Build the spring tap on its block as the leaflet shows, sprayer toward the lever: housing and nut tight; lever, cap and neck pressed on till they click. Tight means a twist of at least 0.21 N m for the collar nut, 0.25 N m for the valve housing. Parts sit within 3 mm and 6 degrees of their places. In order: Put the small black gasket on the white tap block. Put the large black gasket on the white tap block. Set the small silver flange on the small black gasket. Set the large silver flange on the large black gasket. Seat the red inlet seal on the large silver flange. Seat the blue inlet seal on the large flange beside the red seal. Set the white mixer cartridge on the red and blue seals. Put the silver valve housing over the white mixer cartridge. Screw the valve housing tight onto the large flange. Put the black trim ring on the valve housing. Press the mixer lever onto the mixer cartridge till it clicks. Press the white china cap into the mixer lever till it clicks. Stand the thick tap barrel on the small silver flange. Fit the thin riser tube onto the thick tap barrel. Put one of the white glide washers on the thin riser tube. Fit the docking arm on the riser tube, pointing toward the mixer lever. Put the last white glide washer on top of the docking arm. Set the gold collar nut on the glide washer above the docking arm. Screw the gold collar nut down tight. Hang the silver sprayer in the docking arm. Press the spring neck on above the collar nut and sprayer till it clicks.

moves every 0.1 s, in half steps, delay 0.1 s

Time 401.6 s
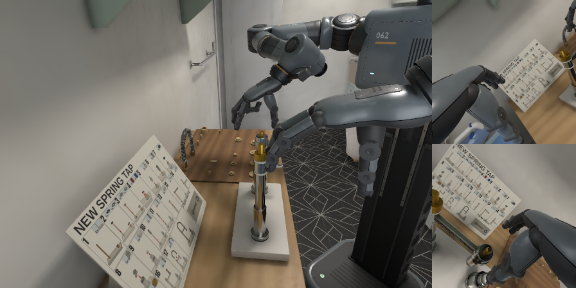C525 R524568426496600502400496506081t517501624i528598625m506599625r487540566e543516516 L533545323475596511589527462096t517513622i529394623m506393625r482393621e645532334

R446496580502502508500t500511500i499488500m500488500e531470576
R444504580502502508500t500512500i499488500m500488500e536470569
R446512578500504508500t500513500i499487500m500488500e538478568
R446520578500504508500t500508500i499488500m500488500e538482560
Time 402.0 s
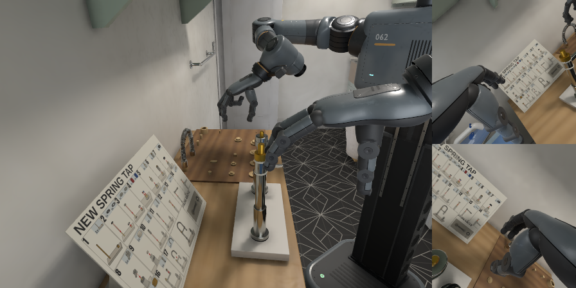C525 R511569444490599502401490509052t517516624i527583625m506584625r487540567e550510532 L533545323475596511589527462096t517513622i529394623m506393625r482393621e645532334

R443526576502502508500t500503500i499490500m500489500e536482550
R443532576502502508500t500501500i500495500m500495500
R445530576500502508500t500502500i500497500m500496500
R444530578500504508500i500498500
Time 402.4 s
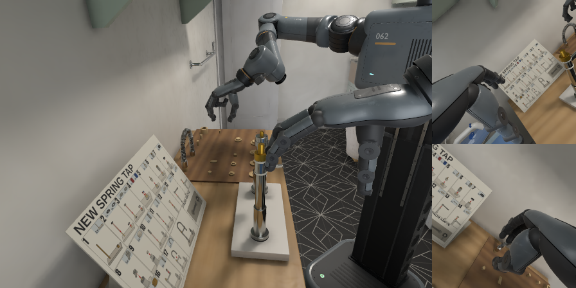C525 R498576461484599503402484510039t517519624i526574625m506575625r487540567e558507542 L533545323475596511589527462096t517513622i529394623m506393625r482393621e645532334

R445530576502504508500t501512498i499493499m500493498r500500498
R445530574502502508500t500502500i500499500m500498500r500501500
R445530574500502508500t500499500i500501500m500501500r500500501
R445530576500502508500m500503501r500500501
